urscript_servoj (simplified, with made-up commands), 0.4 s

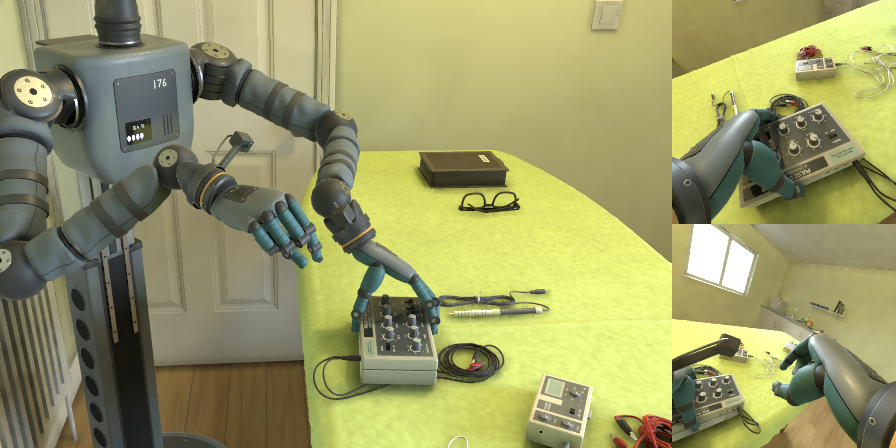R joints 40 31 -42 122 4 -72 64, 540 -70 202, 56 27 -79, 83 -12 55, 10, tips 15 29 125, 15 65 125, 6 43 74, -9 40 66, -21 39 60. L joints 67 27 -83 84 30 -70 113, 586 78 36, 23 -33 -91, -78 -62 3, 96, tips 14 7 123, 21 -111 120, 4 -110 123, -12 -113 118, -31 -124 85. Torso joints 779. Camera 1061 -657 610, -57 71 -42, 77 63 2
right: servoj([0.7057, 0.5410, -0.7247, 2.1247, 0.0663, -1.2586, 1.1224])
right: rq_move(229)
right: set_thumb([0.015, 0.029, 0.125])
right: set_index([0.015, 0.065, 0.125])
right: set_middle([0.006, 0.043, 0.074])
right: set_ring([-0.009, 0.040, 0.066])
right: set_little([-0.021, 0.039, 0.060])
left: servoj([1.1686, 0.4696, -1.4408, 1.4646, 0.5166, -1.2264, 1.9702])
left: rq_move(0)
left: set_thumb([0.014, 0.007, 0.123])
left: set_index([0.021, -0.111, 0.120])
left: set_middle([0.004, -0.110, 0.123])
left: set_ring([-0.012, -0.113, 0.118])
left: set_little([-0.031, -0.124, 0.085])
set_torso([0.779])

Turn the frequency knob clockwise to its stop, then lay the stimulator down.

right: servoj([0.7087, 0.5383, -0.7252, 2.1186, 0.0670, -1.2565, 1.1207])
right: rq_move(230)
right: set_index([0.015, 0.065, 0.126])
right: set_ring([-0.010, 0.040, 0.066])
left: servoj([1.1688, 0.4674, -1.4401, 1.4589, 0.5221, -1.2253, 1.9658])
left: set_thumb([0.015, 0.008, 0.122])
left: set_index([0.021, -0.112, 0.119])
left: set_middle([0.004, -0.112, 0.122])
left: set_ring([-0.012, -0.114, 0.117])
